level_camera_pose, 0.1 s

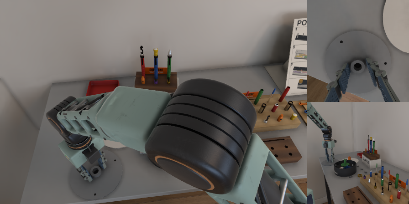R -197 667 298, -1 100 0, 67 0 74, 43. Base. Camera 695, -1 76 65, 100 2 0
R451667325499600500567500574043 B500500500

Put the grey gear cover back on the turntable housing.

R451667325499600500567500574026
